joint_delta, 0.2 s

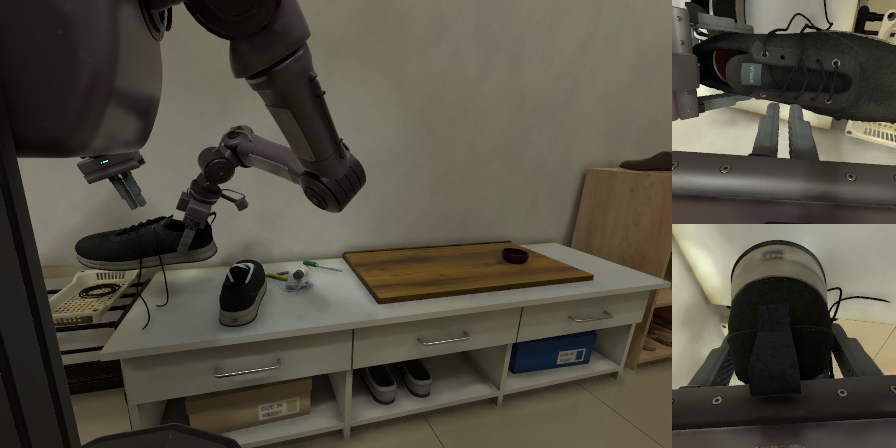R joints 27 31 -34 99 -74 -35 21, 489 -74 568, 24 42 -88, -97 0 -26, 81. L joints 74 33 -78 100 -74 -11 147, 493 24 661, 14 -34 -93, 9 94 -33, 9. Torso joints 471. Base. Camera -331 -235 808, 93 -25 -25, -25 -97 2

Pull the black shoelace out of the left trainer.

R498502503502502504498490 L499499500500500499502501 B500500500
